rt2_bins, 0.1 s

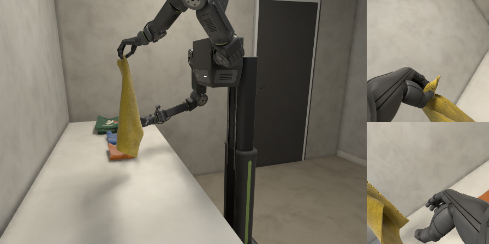R 437 -163 1017, 32 94 -12, 95 -32 0, 51, tips 12 7 104, 18 71 106, 3 71 105, -10 72 102, -23 74 92. L 508 -5 1382, 39 -16 -91, -84 34 -42, 0, tips 16 -40 101, 18 -53 106, 4 -49 105, -11 -44 102, -23 -46 91. Base. Camera 592 1246 1372, -27 -93 -24, -96 28 -2

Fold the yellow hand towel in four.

0 130 133 127 129 128 129 87 128 128 128 128 128 128 128 128 128 128 128 128 128 128 128 127 129 128 128 128 122 255 128 128 128 128 128 128 128 128 128 128 128 128 128 128 128 128 128 128
